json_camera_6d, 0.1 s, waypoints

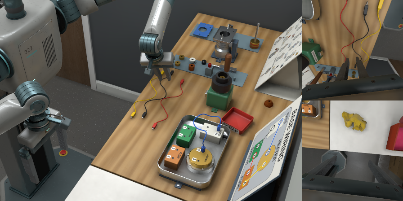R -300 182 1241, 0 73 69, -46 61 -64, 128. L 58 -99 1783, 24 43 87, -96 -1 27, 27. Base. Camera 1245, 0 -73 -69
{"right": {"position": [-0.300, 0.182, 1.241], "rotation": [0.885, 0.318, -0.339, -0.465, 0.610, -0.642], "gripper": 0.128}, "left": {"position": [0.058, -0.099, 1.783], "rotation": [-0.122, 0.902, -0.414, -0.964, -0.008, 0.265], "gripper": 0.027}, "base": [0.000, 0.000, 0.000]}

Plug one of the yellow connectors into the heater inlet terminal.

{"right": {"position": [-0.300, 0.182, 1.241], "rotation": [0.886, 0.317, -0.340, -0.465, 0.610, -0.642], "gripper": 0.128}, "left": {"position": [0.045, -0.120, 1.821], "rotation": [-0.178, 0.944, -0.278, -0.952, -0.094, 0.291], "gripper": 0.027}, "base": [0.000, 0.000, 0.000]}
